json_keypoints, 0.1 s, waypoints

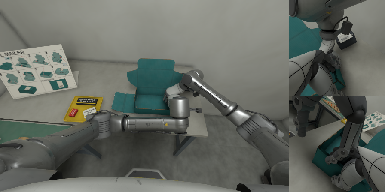R 587 -143 28, -1 -7 -100, -8 99 -7, 6, tips 17 40 133, 25 63 134, 7 62 134, -11 60 131. L 500 -152 91, 0 -10 -99, -100 -3 0, 66, tips 12 -10 134, 25 -91 135, 6 -93 134, -11 -93 131. Base. Head 3 53. Camera 126 4 709, 60 3 -80, 6 -100 0
{"right": {"points": [588.8, -134.4, 148.0, 588.1, -156.4, 29.3, 586.0, -130.2, 27.3], "thumb": [16.9, 40.1, 133.1], "index": [24.6, 63.0, 134.4], "middle": [6.8, 62.2, 133.8], "ring": [-11.2, 60.2, 130.7]}, "left": {"points": [499.3, -140.0, 210.5, 456.8, -153.6, 91.1, 542.6, -151.1, 91.2], "thumb": [11.9, -10.0, 134.2], "index": [24.7, -91.4, 135.4], "middle": [6.4, -92.7, 134.2], "ring": [-11.2, -92.7, 131.1]}, "base": [0.0, 0.0, 0.000], "head": [0.058, 0.931]}

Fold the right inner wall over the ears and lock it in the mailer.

{"right": {"points": [587.3, -135.0, 149.1, 588.3, -153.1, 30.0, 586.7, -132.9, 28.6], "thumb": [13.9, 44.1, 132.1], "index": [24.6, 61.0, 134.4], "middle": [6.7, 60.6, 132.5], "ring": [-11.2, 59.0, 130.3]}, "left": {"points": [505.2, -137.9, 199.3, 455.2, -152.1, 83.2, 539.3, -150.4, 77.5], "thumb": [11.9, -12.0, 134.2], "index": [24.7, -88.3, 135.4], "middle": [6.4, -91.7, 137.2], "ring": [-11.2, -89.7, 131.1]}, "base": [0.0, -0.1, -0.001], "head": [0.060, 0.931]}
